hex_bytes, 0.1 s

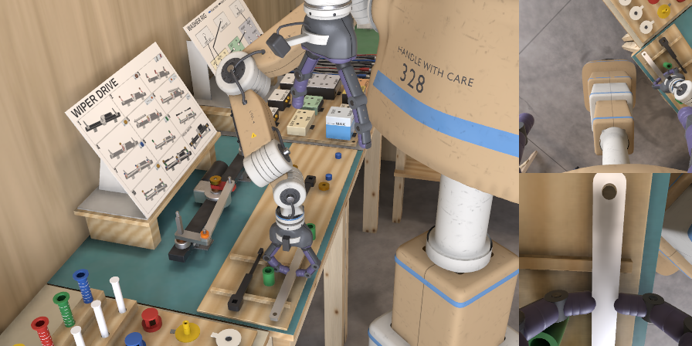R 11 909 992, 0 100 0, 95 0 -32, 13, tips 0 -16 129, 0 14 129. L 69 389 738, 0 100 0, -54 0 84, 126, tips 0 75 146, 0 -74 147. Base. Camera 915, -4 54 84, 100 7 0

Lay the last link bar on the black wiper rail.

8077FD7AF800800800FFF800800800800800800800800800800800800000800800800800800800800800800
